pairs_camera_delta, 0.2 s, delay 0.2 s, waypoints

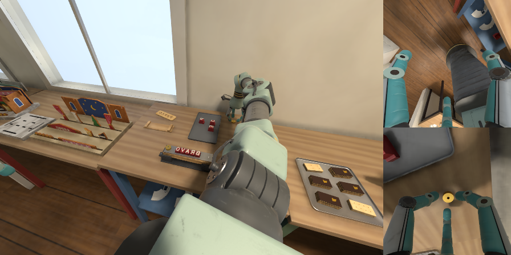R 263 -58 888, 0 77 64, 91 -27 33, 38, tips 0 -27 147, 23 14 147, -24 14 147. L -394 127 214, 0 77 63, 46 -56 68, 142, tips 0 82 147, 71 -41 147, -71 -41 147. Base. Head -62 39. Camera 553, 0 -77 -64

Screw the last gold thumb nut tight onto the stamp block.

R: position x=+3 y=+13 z=+14 rotation rx=-0.1 ry=+0.8 rz=+0.2 grip=+1 thumb thumb_x=+0 thumb_y=+0 thumb_z=+0 index index_x=+0 index_y=+0 index_z=+0 middle middle_x=+0 middle_y=-1 middle_z=+1 | L: position x=+0 y=+0 z=+0 rotation rx=+0.1 ry=+0.0 rz=+0.0 | base forward=+0 left=+0 turn_left=+0.0 | head pan=+0.7 tilt=-0.1
